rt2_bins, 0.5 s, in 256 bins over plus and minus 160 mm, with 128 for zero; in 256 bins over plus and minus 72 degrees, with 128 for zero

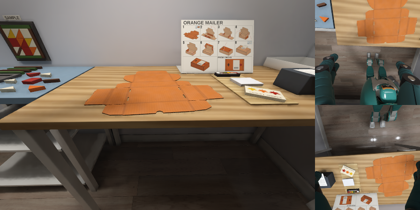R 386 -211 1115, 1 0 -100, 0 100 0, 126, tips 0 -101 126, 12 102 129, -12 102 129. L 463 156 1189, 0 0 -100, 0 -100 0, 126, tips 0 75 145, 12 -74 147, -12 -74 147. Base. Head 0 32. Camera 193 0 997, 85 0 -53, 0 -100 0

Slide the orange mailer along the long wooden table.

0 128 128 128 128 128 128 0 128 128 128 128 128 128 128 128 128 137 158 87 116 144 169 0 128 128 128 128 128 128 128 128 128 128 128 128 128 128
